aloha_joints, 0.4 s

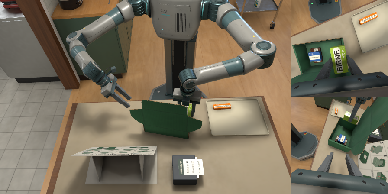R joints 76 45 -72 95 -75 73 -60, 635 -147 174, -2 58 -82, 96 23 14, 51. L joints 94 34 -97 99 -88 84 -114, 621 166 140, 0 0 -100, -3 100 0, 54. Torso joints 747. Base. Camera 1316 251 1138, -58 -25 -77, -28 96 -10
[1.637, 0.600, -1.697, 1.733, -1.540, 1.474, -1.984, 0.43, 1.321, 0.786, -1.251, 1.661, -1.303, 1.282, -1.049, 0.39, 0.747, 0.000, 0.000, 0.000]

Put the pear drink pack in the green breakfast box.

[1.539, 0.493, -1.727, 1.675, -1.625, 1.403, -1.922, 0.34, 1.321, 0.786, -1.251, 1.662, -1.304, 1.281, -1.048, 0.39, 0.747, 0.000, 0.000, 0.000]
